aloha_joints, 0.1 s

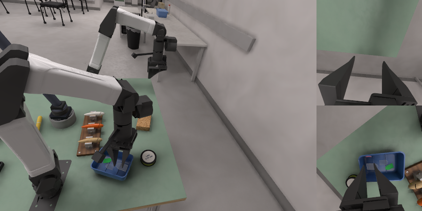R joints 27 0 119 67 101 -47, 275 -261 71, 0 -21 -98, -97 25 -5, 24. L joints 1 23 79 76 89 1, 398 292 109, 3 -2 -100, 0 100 -2, 75. Camera 325 -536 567, 14 75 -64, 99 -9 11
[0.010, 0.403, 1.383, 1.330, 1.549, 0.015, 1.00, 0.477, 0.001, 2.078, 1.167, 1.759, -0.828, 0.32]

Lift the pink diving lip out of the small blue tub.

[0.010, 0.403, 1.383, 1.330, 1.549, 0.015, 1.00, 0.473, 0.006, 2.084, 1.156, 1.759, -0.830, 0.32]
